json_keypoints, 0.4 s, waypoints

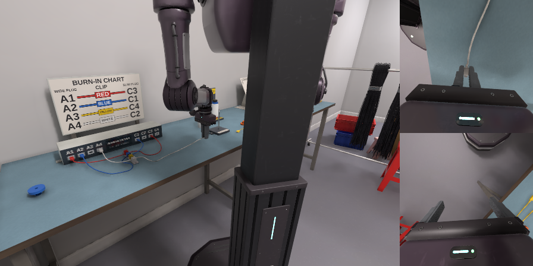R 348 -424 894, 0 0 -100, 42 91 0, 110. L 388 66 840, 0 0 -100, 87 50 0, 11. Base. Camera -533 278 1230, 91 -18 -37, -20 -98 -1
{"right": {"points": [348.2, -424.3, 1014.4, 320.8, -483.0, 894.2, 375.1, -364.9, 894.5]}, "left": {"points": [387.6, 66.6, 959.5, 401.7, 74.2, 839.6, 374.5, 58.6, 839.5]}, "base": [0.0, 0.0, 0.000]}

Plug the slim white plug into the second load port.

{"right": {"points": [348.6, -423.6, 1014.5, 321.2, -482.6, 894.5, 375.5, -364.4, 894.5]}, "left": {"points": [441.2, 127.4, 969.5, 446.0, 136.1, 849.5, 436.4, 118.0, 849.6]}, "base": [0.4, 0.2, -0.001]}
